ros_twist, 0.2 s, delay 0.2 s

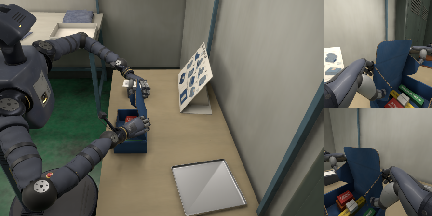R 520 -69 960, 11 71 -69, 87 27 41, 56, tips 14 12 124, 21 83 126, 3 83 126, -12 83 121, -27 85 109. L 528 143 961, 6 -72 -69, -85 32 -41, 56, tips 14 -12 124, 21 -82 126, 3 -83 125, -12 -83 122, -27 -85 109. Base. Camera 532 -962 1780, 9 77 -63, 100 -8 4

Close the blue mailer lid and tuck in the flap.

right_twist: {linear: {x: -0.056, y: 0.040, z: -0.116}, angular: {x: 0.04, y: -0.18, z: -0.26}}
right_gripper: {position: 0.057}
right_thumb: {thumb_x: 0.000, thumb_y: 0.000, thumb_z: 0.000}
right_index: {index_x: 0.000, index_y: -0.006, index_z: -0.005}
right_middle: {middle_x: 0.000, middle_y: 0.000, middle_z: 0.000}
right_ring: {ring_x: 0.000, ring_y: 0.000, ring_z: 0.000}
right_little: {little_x: 0.000, little_y: 0.000, little_z: 0.000}
left_twist: {linear: {x: -0.060, y: -0.037, z: -0.115}, angular: {x: -0.07, y: -0.17, z: 0.26}}
left_gripper: {position: 0.057}
left_thumb: {thumb_x: 0.005, thumb_y: 0.000, thumb_z: 0.000}
left_index: {index_x: 0.000, index_y: 0.000, index_z: 0.000}
left_middle: {middle_x: 0.000, middle_y: 0.000, middle_z: 0.000}
left_ring: {ring_x: 0.000, ring_y: 0.000, ring_z: 0.000}
left_little: {little_x: 0.000, little_y: 0.000, little_z: 0.000}
cmd_vel: {linear: {x: 0.000, y: 0.000}, angular: {z: 0.00}}
